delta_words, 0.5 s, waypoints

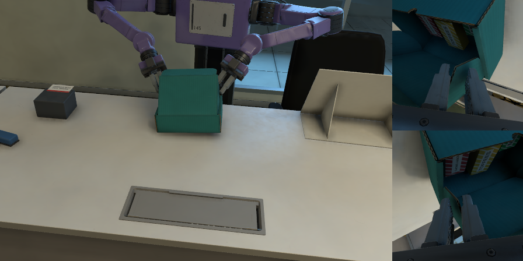R -110 616 1227, 37 61 -70, 92 -37 16, 17. L 108 592 1201, -58 66 -48, 79 32 -53, 24. Base. Camera 1483, 2 55 84, 100 -4 0

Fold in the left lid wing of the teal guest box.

R left 11 down 2 near 1 cw 1 close 4 L right 23 up 53 near 11 tipnear 1 cw 18 tipright 10 open 8 B500500500
